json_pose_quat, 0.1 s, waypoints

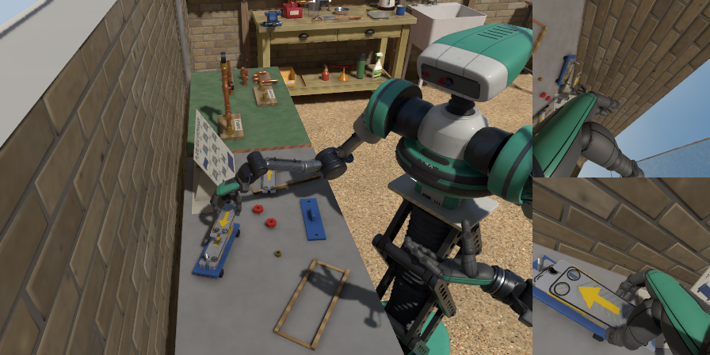R 509 -447 138, 3 1 -100, 66 -75 1, 51, tips 15 13 124, 24 79 125, 7 79 126, -10 43 56, -22 42 51. L 394 209 448, 9 -64 77, -62 57 54, 96, tips 15 12 123, 21 -106 124, 4 -106 125, -13 -107 122, -28 -104 102. Base. Camera 1022 481 1028, -48 -66 -58, -80 60 -2
{"right": {"position": [0.509, -0.447, 0.138], "rotation": [0.000, 0.934, 0.356, 0.018], "gripper": 0.051, "thumb": [0.015, 0.013, 0.124], "index": [0.024, 0.079, 0.125], "middle": [0.007, 0.079, 0.126], "ring": [-0.010, 0.043, 0.056], "little": [-0.022, 0.042, 0.051]}, "left": {"position": [0.394, 0.209, 0.448], "rotation": [0.883, 0.334, -0.073, 0.322], "gripper": 0.096, "thumb": [0.015, 0.012, 0.123], "index": [0.021, -0.106, 0.124], "middle": [0.004, -0.106, 0.125], "ring": [-0.013, -0.107, 0.122], "little": [-0.028, -0.104, 0.102]}, "base": [0.000, 0.000, 0.000]}

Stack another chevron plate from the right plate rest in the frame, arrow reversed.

{"right": {"position": [0.557, -0.435, 0.125], "rotation": [0.001, 0.939, 0.344, 0.022], "gripper": 0.036, "thumb": [0.015, 0.030, 0.122], "index": [0.022, 0.070, 0.124], "middle": [0.007, 0.071, 0.124], "ring": [-0.011, 0.043, 0.056]}, "left": {"position": [0.395, 0.210, 0.448], "rotation": [0.881, 0.339, -0.077, 0.321]}}
